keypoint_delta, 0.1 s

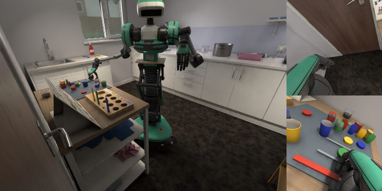R -556 488 1337, 18 97 -17, -69 0 -73, 13, tips 17 27 106, 17 67 108, 6 44 74, -10 40 66, -22 39 59. L 225 219 821, 0 100 0, 23 0 97, 96, tips 15 12 123, 21 -106 124, 4 -106 125, -13 -107 122, -28 -104 102. Base. Camera 1347, -1 46 89, 100 3 0

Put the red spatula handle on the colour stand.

R500504500503500503497500496t500500499i500500500m500500500r500500499l500500500 L500500500 B500500500
